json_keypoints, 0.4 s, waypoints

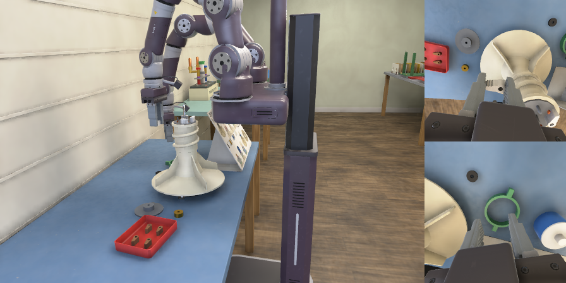R 429 -141 148, 0 0 -100, 55 -84 -1, 42. L 350 126 290, 0 1 -100, -6 -100 -1, 31. Base. Camera -159 1135 548, 28 -92 -29, -96 -28 -4
{"right": {"points": [429.9, -141.5, 268.4, 412.5, -115.1, 148.5, 446.3, -166.9, 148.2]}, "left": {"points": [349.5, 124.5, 409.8, 348.2, 100.8, 289.4, 351.5, 151.5, 290.1]}, "base": [0.0, 0.0, 0.000]}

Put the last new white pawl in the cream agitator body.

{"right": {"points": [462.9, -170.6, 185.2, 461.7, -139.7, 65.3, 466.1, -201.3, 65.2]}, "left": {"points": [313.0, 54.6, 439.8, 310.0, 45.3, 319.8, 313.8, 65.0, 319.8]}}
